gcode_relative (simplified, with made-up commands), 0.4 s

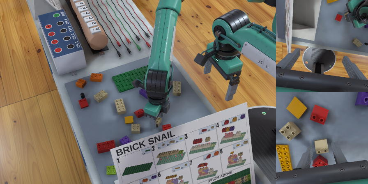R 663 -78 36, 0 0 -100, -78 -62 0, 49. L 522 49 297, 1 0 -100, 0 -100 0, 110. Base. Camera 981 574 1020, -24 -62 -75, -92 39 -3

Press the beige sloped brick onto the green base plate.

T1 G91 G1 X0.2 Y-0.7 Z-2.8 A0.0 B0.2 C0.0 S21.0
